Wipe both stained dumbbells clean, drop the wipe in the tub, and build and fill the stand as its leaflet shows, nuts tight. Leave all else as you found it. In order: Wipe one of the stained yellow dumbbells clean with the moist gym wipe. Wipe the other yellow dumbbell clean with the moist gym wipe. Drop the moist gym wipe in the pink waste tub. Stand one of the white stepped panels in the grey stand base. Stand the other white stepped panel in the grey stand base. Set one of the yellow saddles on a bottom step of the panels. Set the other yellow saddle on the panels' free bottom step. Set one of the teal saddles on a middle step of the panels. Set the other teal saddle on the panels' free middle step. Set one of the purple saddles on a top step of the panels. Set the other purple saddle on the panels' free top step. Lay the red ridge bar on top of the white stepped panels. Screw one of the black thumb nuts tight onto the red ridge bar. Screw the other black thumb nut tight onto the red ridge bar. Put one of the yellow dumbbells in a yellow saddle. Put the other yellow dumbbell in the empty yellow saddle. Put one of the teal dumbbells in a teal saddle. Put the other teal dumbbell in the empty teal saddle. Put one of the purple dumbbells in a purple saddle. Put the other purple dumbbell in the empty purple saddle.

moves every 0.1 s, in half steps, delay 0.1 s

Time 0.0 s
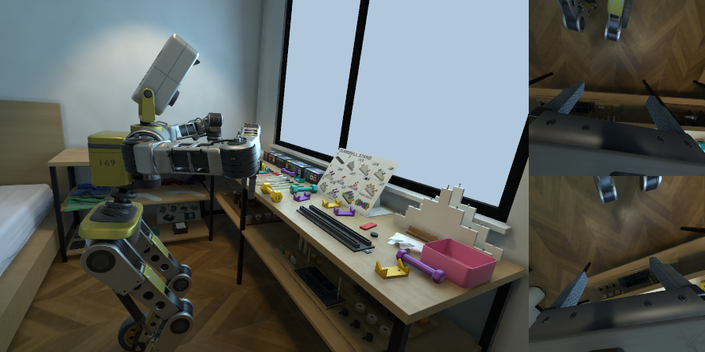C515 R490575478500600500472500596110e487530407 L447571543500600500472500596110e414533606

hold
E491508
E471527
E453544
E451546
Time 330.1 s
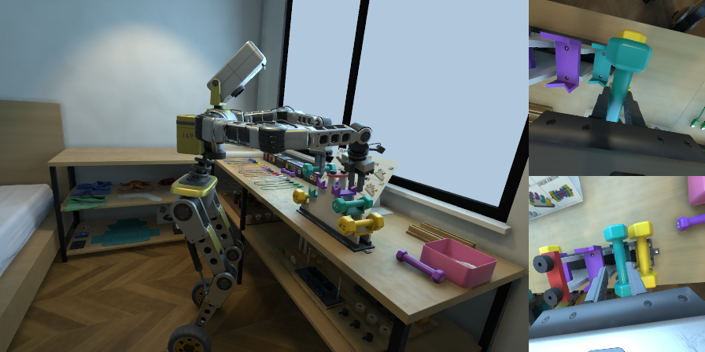C515 R589565481519594528546517413032e509521450 L568565540504599490459510591024e528508606

L502496456
L499516474
L500540490498500498500
L500554498
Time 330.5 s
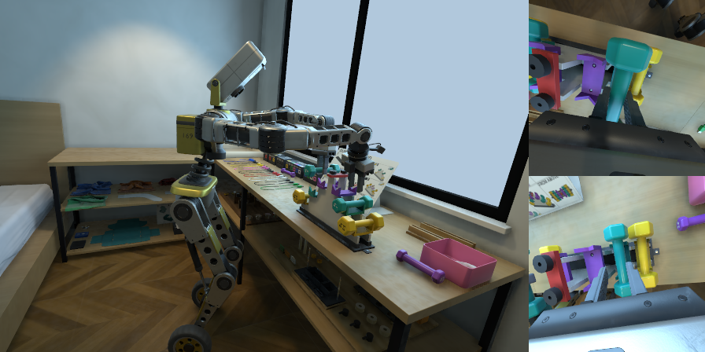C515 R589565481519594528546517413032e509521450 L568565529505599490459511590024e527509596

L500550502
L500532500
L498512500
L498500500
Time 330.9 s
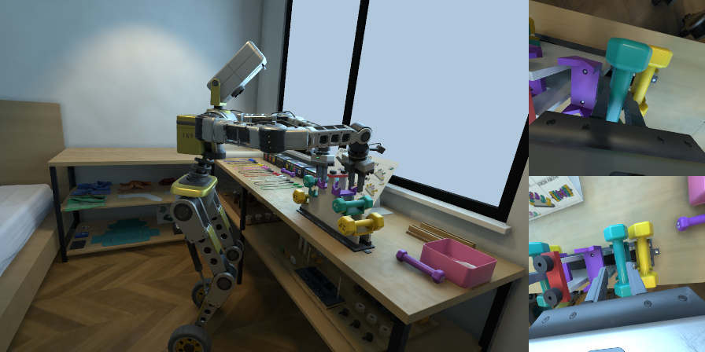C515 R589565481519594528546517413032e509521450 L569577529505599489459512590024e528514596

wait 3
L498492500
hold
L498490500
hold
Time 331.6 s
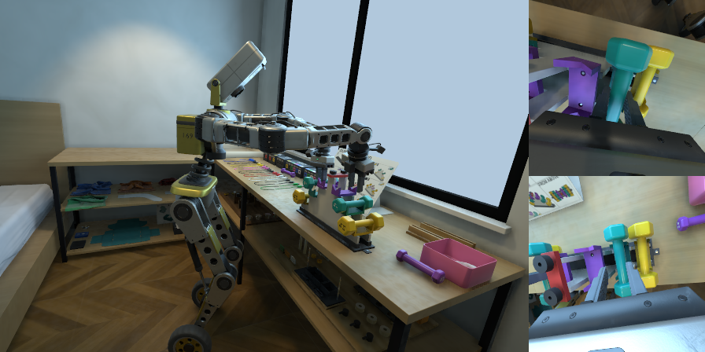C515 R589565481519594528546517413032e509521450 L568578528505599489459512590024e528515596

hold
hold
L500502500498500500500
L500512500
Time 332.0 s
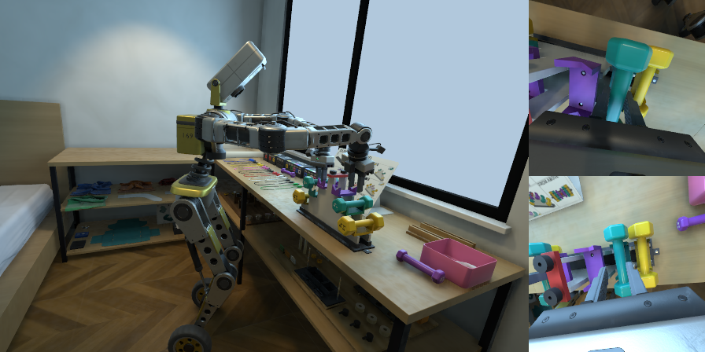C515 R589565481519594528546517413032e509521450 L568577528505599489459512590024e528515596

L500516500498500500500
L500514500
L498514500
L498512500
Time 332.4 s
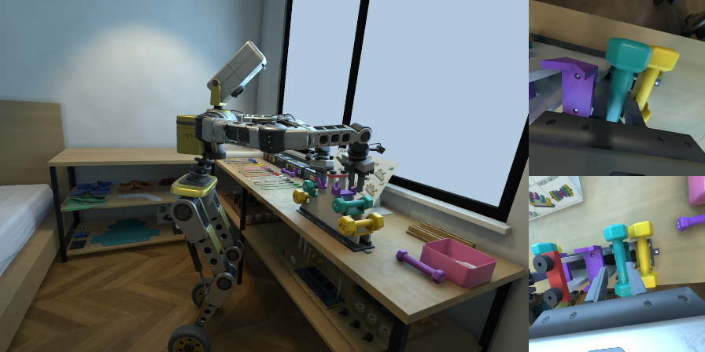C515 R589565481519594528546517413032e509521450 L569582528505599488459513590024e528517596

L498504500
hold
hold
L500500500500500500510
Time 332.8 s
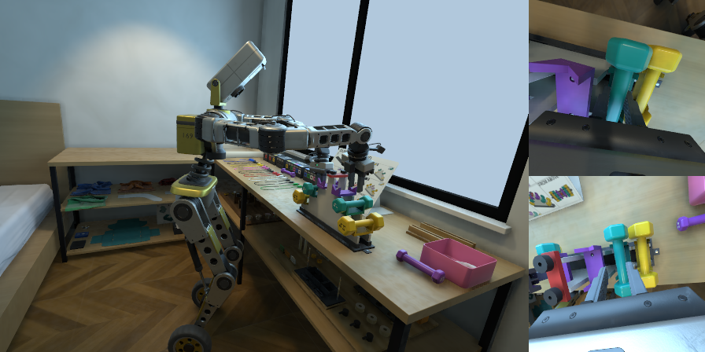C515 R589565481519594528546517413032e509521450 L568584528505599488459514590024e528518596

L500500500500500500508
hold
hold
hold
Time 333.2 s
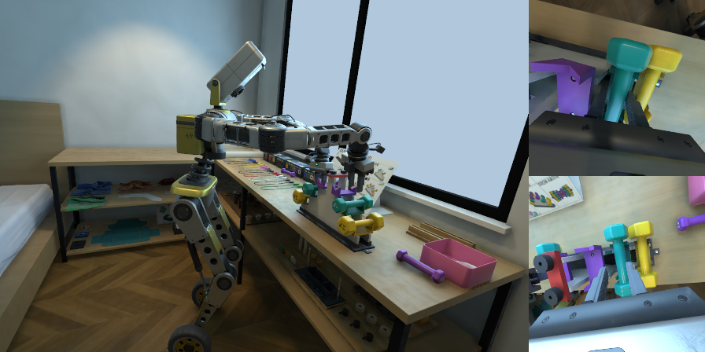C515 R589565481519594528546517413032e509521450 L569584528506599488459514590032e528518596

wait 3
L500502500
hold
L502502500
hold
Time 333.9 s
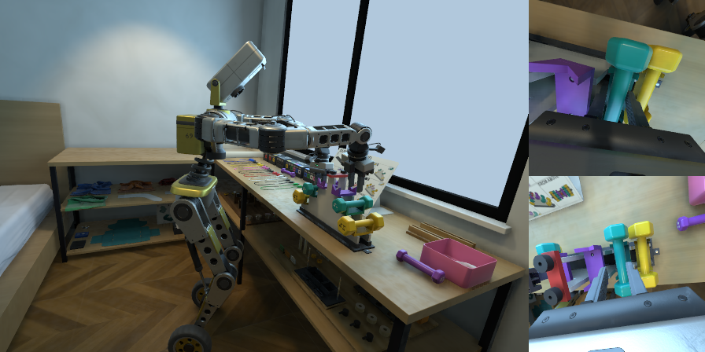C515 R589565481519594528546517413032e509521450 L568584528505599488459514590032e528519596

L500500500
hold
L498490502
L498476502
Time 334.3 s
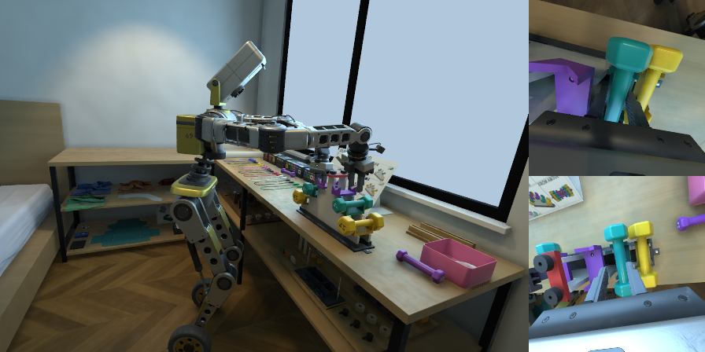C515 R589565481519594528546517413032e509521450 L569584528505599488459513590032e528519596

L498460502
L496448502
L496446506
L498448508500498500500
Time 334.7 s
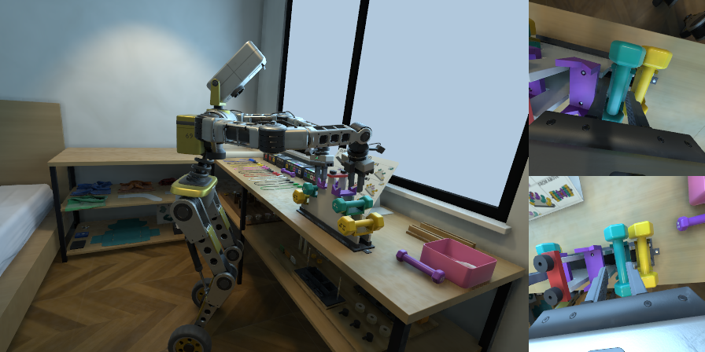C515 R589565481519594528546517413032e509521450 L568575529506599488459514590032e528515597

L499460518500494500500
L498478536500490498500
L497494560500484498500
L496508582502478496500
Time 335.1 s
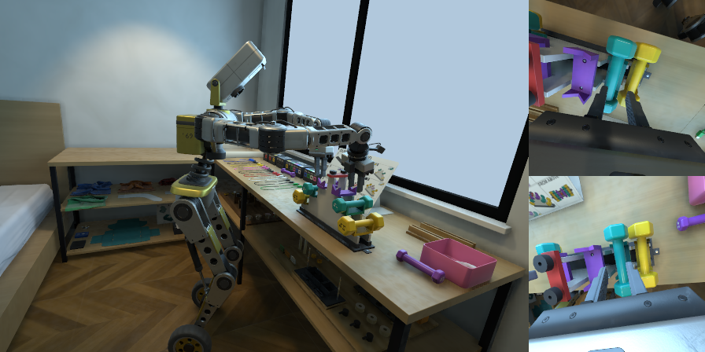C515 R589565481519594528546517413032e509521450 L567568535507599488454514587032e528509603

L492516594502474496500e490486589
L492518598502474496500
L493518602502474496503
L493518602504472496500
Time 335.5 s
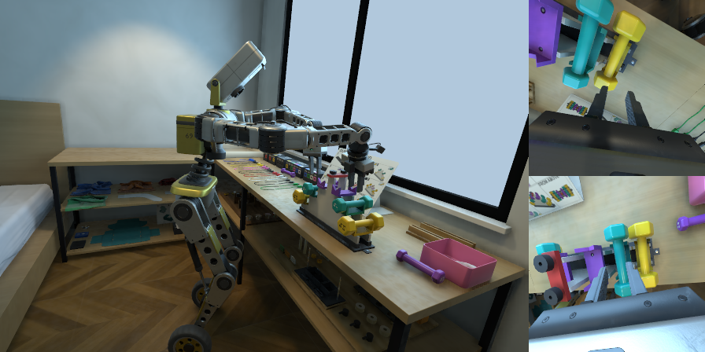C515 R589565481519594528546517413032e509521450 L566571556513599491438515577032e526507622

L491518603504472496500
L491518601504474496500
L491520603504472498500
L491518603504472498500e461498564
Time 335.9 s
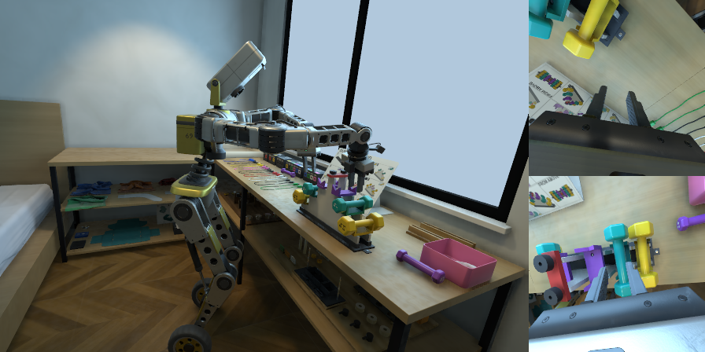C515 R589565481519594528546517413032e509521450 L564575579518598496424516563035e519507640

L491518603504474498500
L493518602504474496500
L491520603506472498503
L491518603506472498500
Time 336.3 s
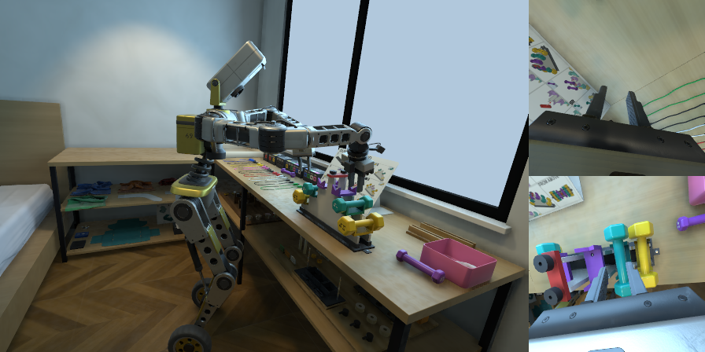C515 R589565481519594528546517413032e509521450 L562579602520598503413517546035e509508655

L491516603506472498500
L491516603506472498500
L491518603506472498500
L491520603504474498500e452510534
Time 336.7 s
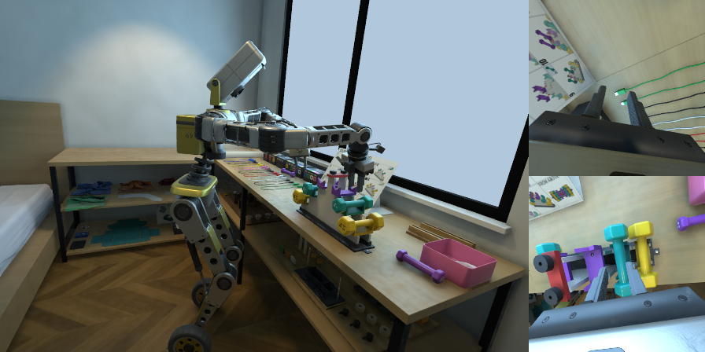C515 R589565481519594528546517413032e509521450 L560583625521597511405517526038e499512665

L489518603504474498500e455508528
L489516603506472498500
L489518603506472498503
L489518605506472500500
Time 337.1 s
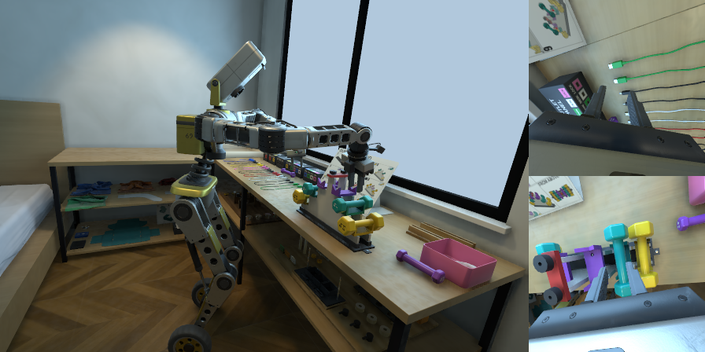C515 R589565481519594528546517413032e509521450 L557587648519596519402518506040e488514672

L489518603506472500500
L491518603506474500500
L489518603506474500500
L489518601506472500500
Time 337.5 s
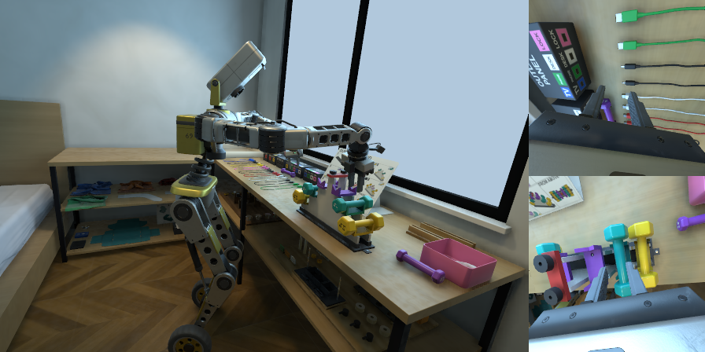C515 R589565481519594528546517413032e509521450 L555591671514595526403518487041e481518676

L489516601506472500500e498502500
L489516603506472500500e502500500
L488516599506474500503e508504498
L488518595506476502500e516504493
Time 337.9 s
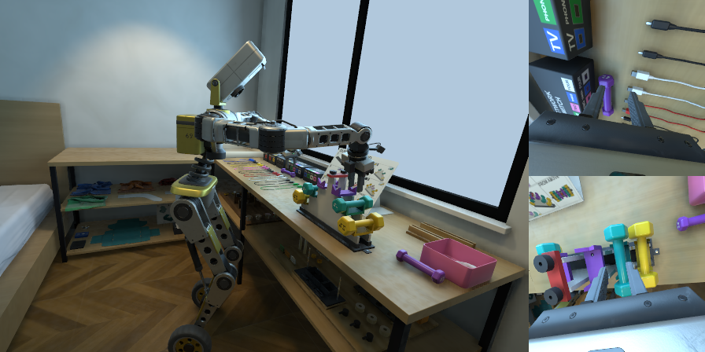C515 R589565481519594528546517413032e509521450 L552595694508594533408519467041e480519676

L492514580506480500500e518508495
L493508558504484500500e512510497
L496504534502490500500e508508500
L499502512e504504498
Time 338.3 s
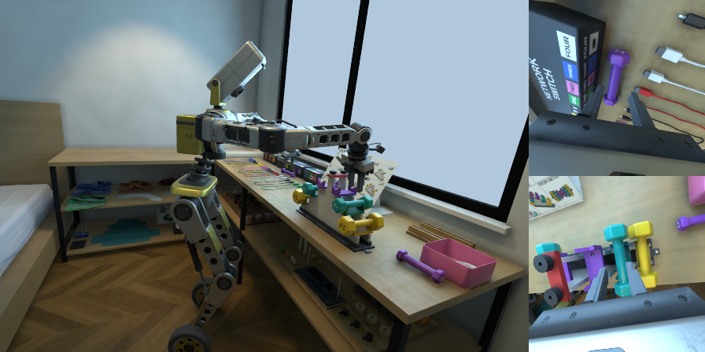C515 R589565481519594528546517413032e509521450 L550598710503593536413520454044e483520675

Le502502500
L500500500
hold
L500508504
L502524508
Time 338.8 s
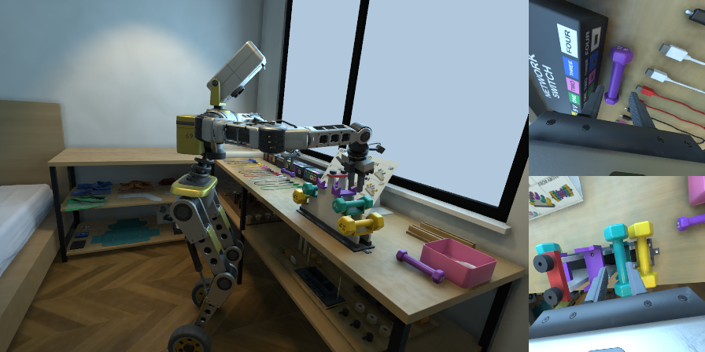C515 R589565481519594528546517413032e509521450 L550598710502593536414520454044e483521675

L505542514
L507556520
L505556522
L503542518
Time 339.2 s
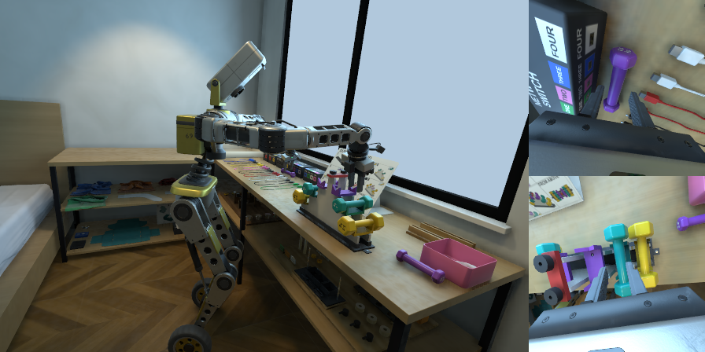C515 R589565481519594528546517413032e509521450 L551607714502593536414520454044e488524672

L500526510502500500500
hold
hold
hold
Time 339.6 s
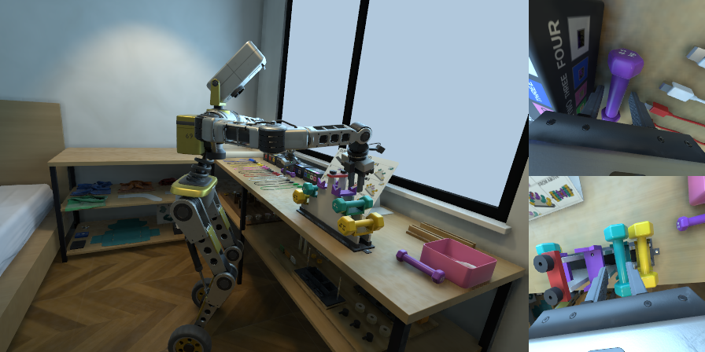C515 R589565481519594528546517413032e509521450 L551613716502593537414520454044e492528670

L500500502500500500460
L500500502500500500460
L500500500500502500464
hold
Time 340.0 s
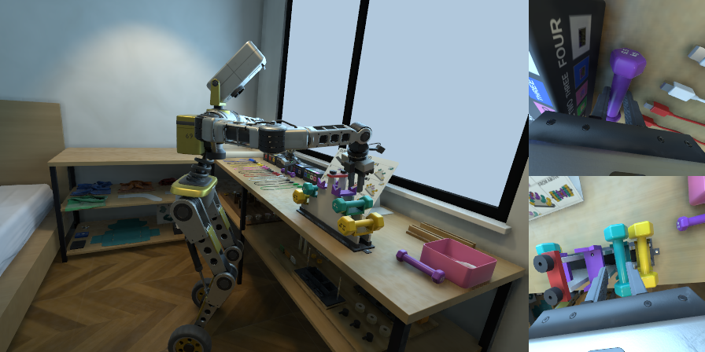C515 R589565481519594528546517413032e509521450 L551613716502593537414521454024e492528670

L500500500500500500500
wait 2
L500482498
L500462494500502500500
L501446484500506500500
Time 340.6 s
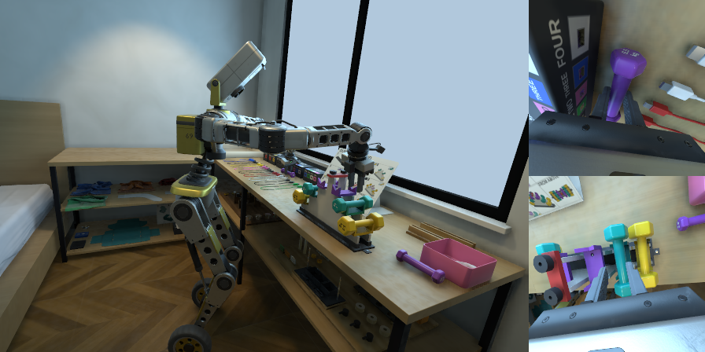C515 R589565482519594528546517413032e509521450 L551612716502593537413520454024e491527671

L500440466500512500500
L501448442500520500500
L500458420500526502500
L500462406498530502500
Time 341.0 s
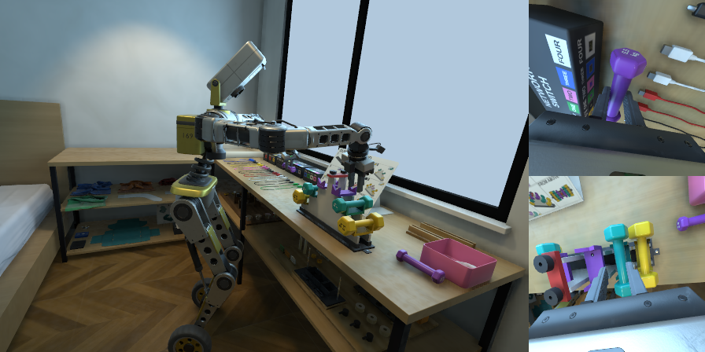C515 R589565482519594528546517413032e509521450 L551601708506593537409520463024e483522675

L499462400498534500500
L499462398500536502500
L501462396500534502500
L501460396498534502500
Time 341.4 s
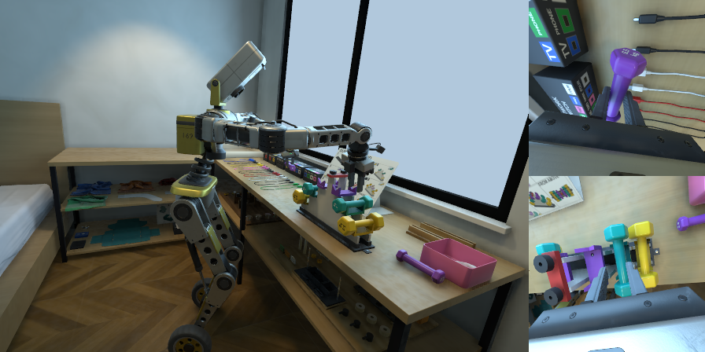C515 R589565481519594528546517413032e509521450 L551593687513593534403519487024e475520678

L499460396498536502500
L499462396500536502500e512484493
L501462394500534502500
L501462394500534502500
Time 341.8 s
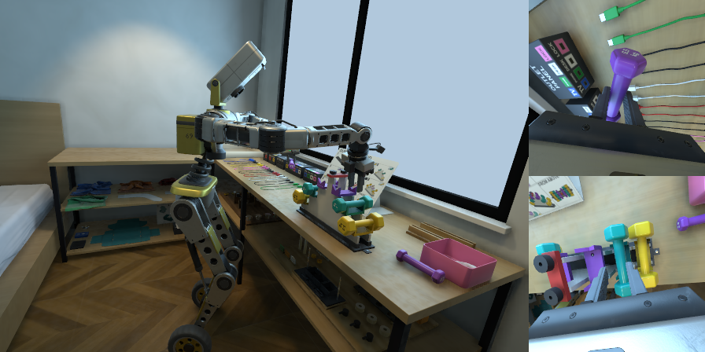C515 R589565482519594528546517413032e509521450 L551585664521593529402518513024e475518678

L497462396500536502500
L497462396498536502500
L499462396500534502500
L499462396500534502500
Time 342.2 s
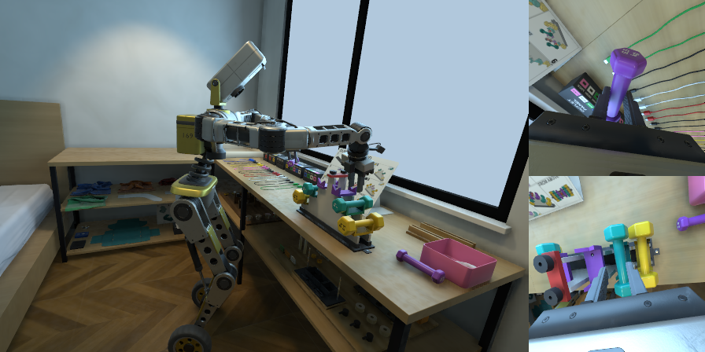C515 R589565481519594528546517413032e509521450 L551577641527594523409516539024e482515675

L499460396500536502500e549470472
L497460396500536500500e550466466
L497462396500534500500e552470462
L497462398500534502500e554468454
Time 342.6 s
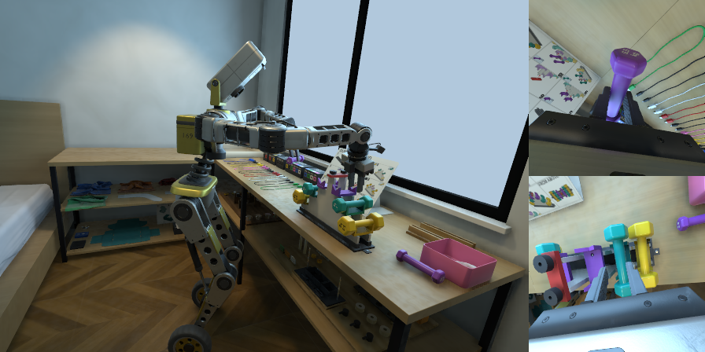C515 R589565481519594528546517413032e509521450 L550569618531594515423515562024e493509669

L497462398500534502500e552466450
L497460396500534500500e551468444
L497462396502536500500e549470440
L497462396502536500500e545470436
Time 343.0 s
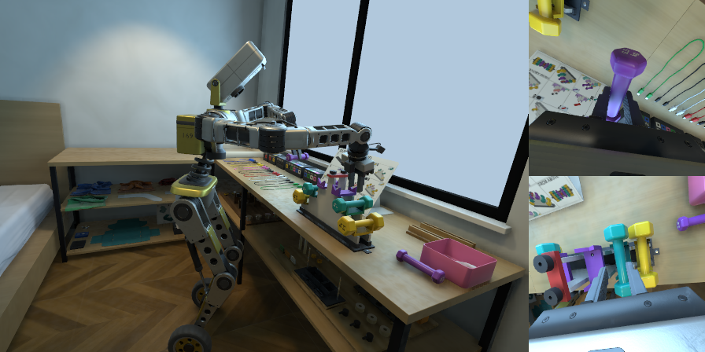C515 R589565481519594528546517413032e509521450 L550561595533594508442514580024e505502657

L497460396500534500500e541472432
L497460398500534500500e537474430
L495462398500534500500e533478428
L495464400500534500500e527480429
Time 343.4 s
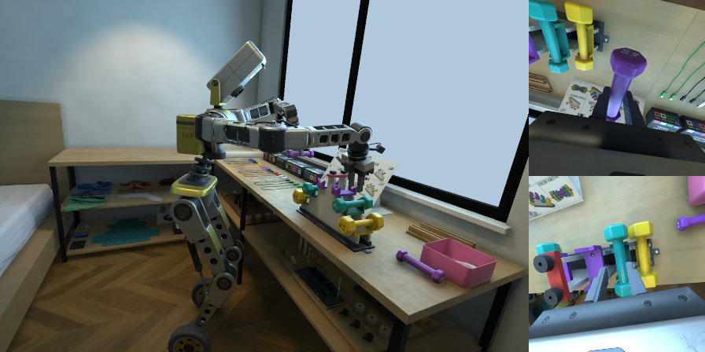C515 R589565481519594528546517413032e509521450 L549553572533594500465512593024e515496642

L498464408500532500500e521482431
L497470428500524500500
L498480452500516500500
L499488476500508498500
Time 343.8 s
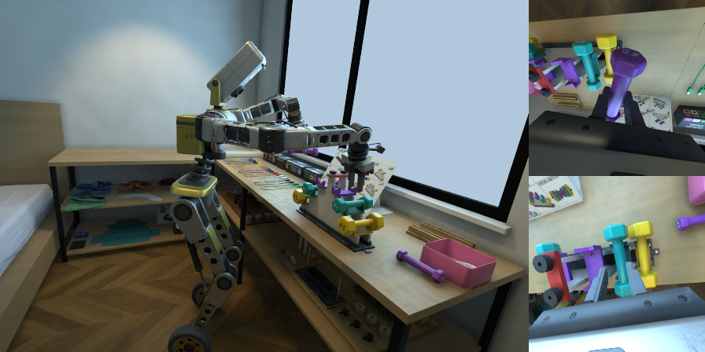C515 R589565481519594528546517413032e509521450 L549546552532595493488512599024e520492627

hold
hold
L500498502500500500500
hold
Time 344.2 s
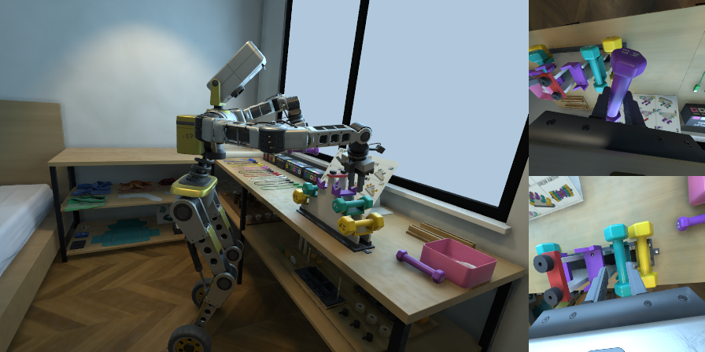C515 R589565481519594528546517413032e509521450 L548545549532594492491512599024e520492625

hold
B500500496
B500500488
B500500478
B500500469
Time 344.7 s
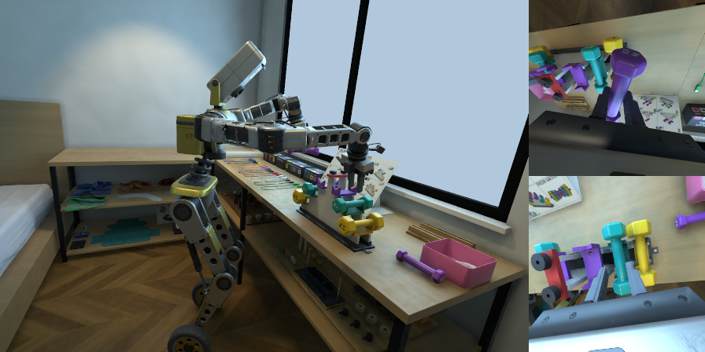C515 R588565479519594528544517412032e507521449 L549545547532594491493512599024e522492623

R498500498 L498496498 B500500461
B500500454
B500500447
R500500498 B500500441
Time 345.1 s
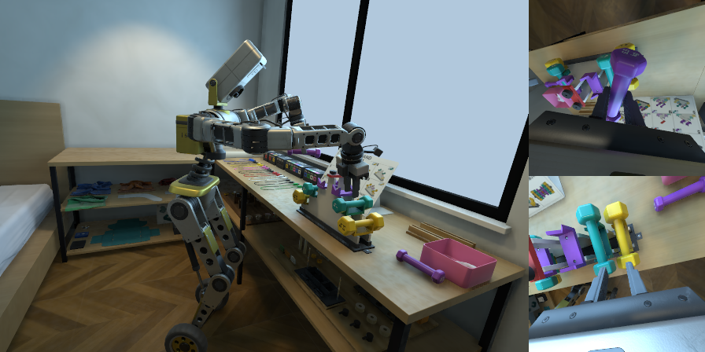C515 R578565462523594525534517407032e494521441 L547545534530595488504512599024e529492613

L500498498 B500500435
B500500430
R497498499 B500500426
L498496501 B500500423
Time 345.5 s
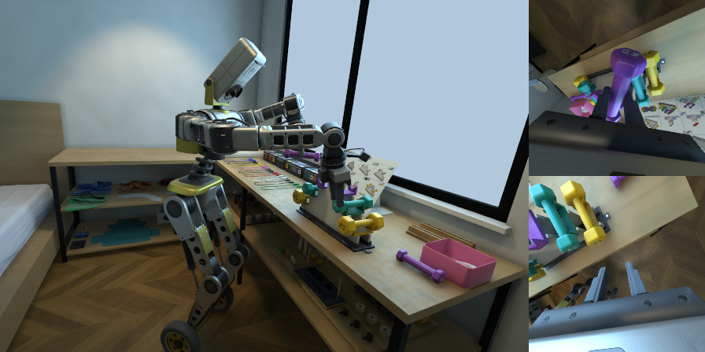C515 R558565436527594521515517403032e472521433 L542545513527595482524512596024e540492594

B500500421
B500500420
R500500500 B500500420
B500500421
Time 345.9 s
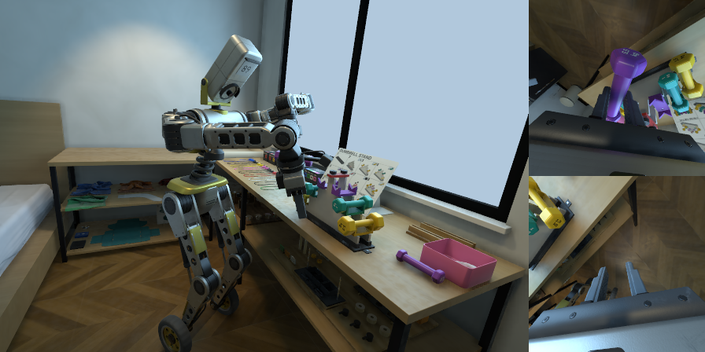C515 R526565411531594513491517402032e442521428 L529545489522595476547511588024e547492568

B500500424
B500500427
B500500430
B500500435
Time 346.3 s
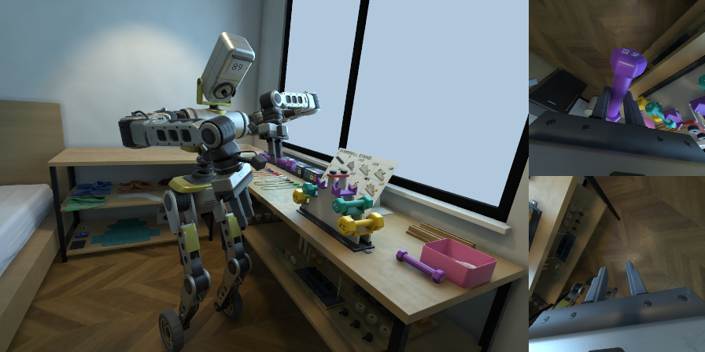C515 R491565394534594506468517407032e413521431 L512545470516595471566511574024e548492542

B500500441
R502500501 B500500448
B500500455
R502500501 B500500462
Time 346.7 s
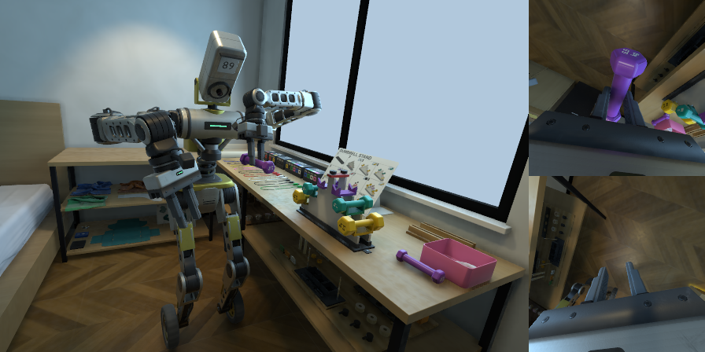C515 R460565387534594499451517415032e391521438 L496545458510595469579511561024e545492522

B500500470
L502496501 B500500479
R502498501 B500500488
R504498502
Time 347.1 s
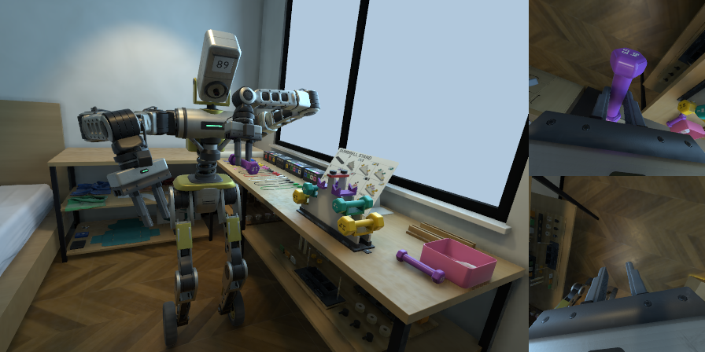C515 R445565386534594496443517420032e380521443 L486545453507594468584511553024e541492512

L501498503
hold
hold
L500496500
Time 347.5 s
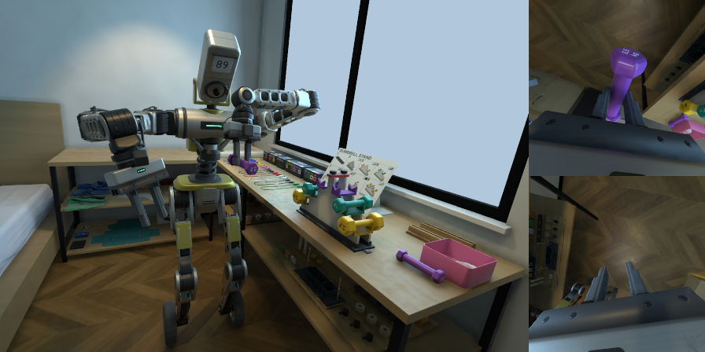C515 R444565386534594496442517420032e380521444 L486545452507594468585512552024e541492512

R500500500
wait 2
B501500500
B508500501
B519500501
B531500502
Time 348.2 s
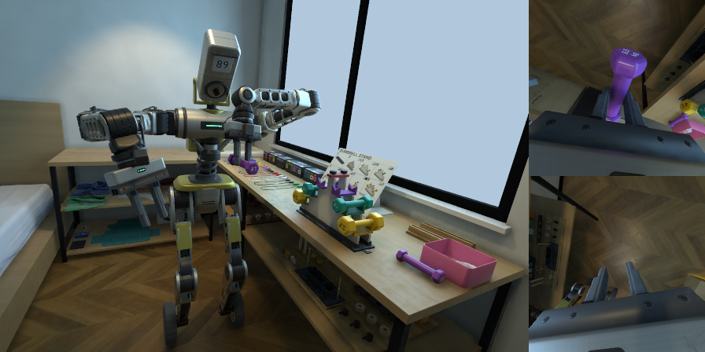C515 R445564384534594495443517420032e380521443 L487544451507594468585512552024e542492511

B542500503
B550500503
B557500503
B561500504
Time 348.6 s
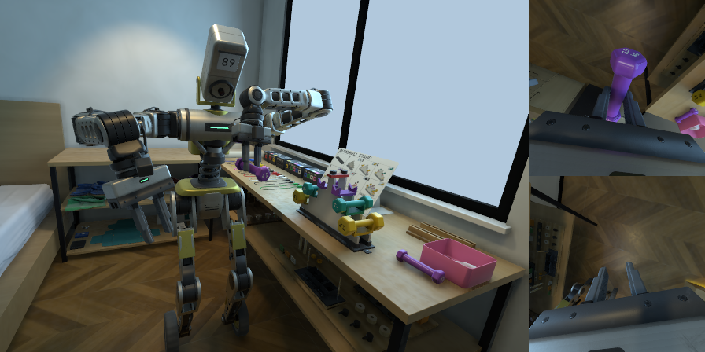C515 R455565366534594496443517420032e388521426 L496545433507594468584512553024e549492495

B564500504
B563501504
B561501504
B556500504
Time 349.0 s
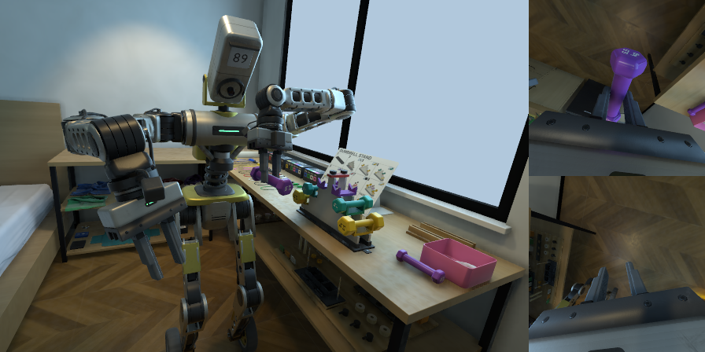C515 R469565341534594497444517419032e401521400 L509545408508595468583512554024e562492471

B549500503
B541500503
B531500502
B519500501
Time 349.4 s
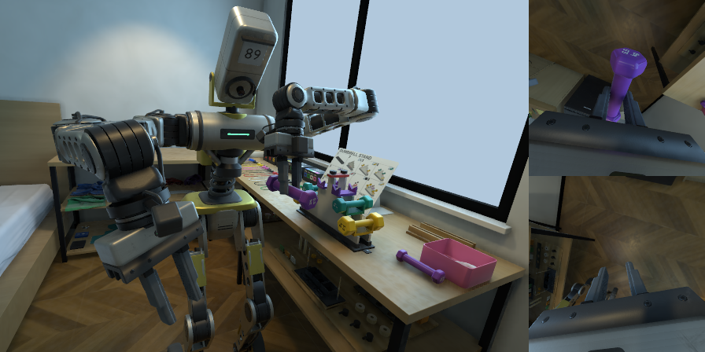C515 R479565322534594497445517418032e412521379 L519545389508595468583512555024e572492452

B508500501
B501500504
B499500509
B500500517
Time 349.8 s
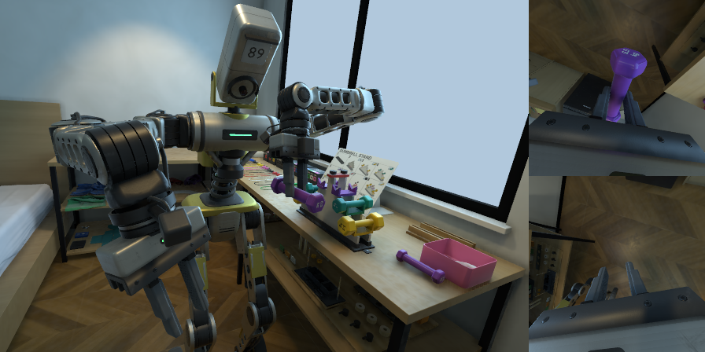C515 R482565319534594497446517418032e415521374 L521545387508594468582512556024e574492448

B500500525
R502500501 L502498501 B500500532
B501500538
R502498501 B501500544
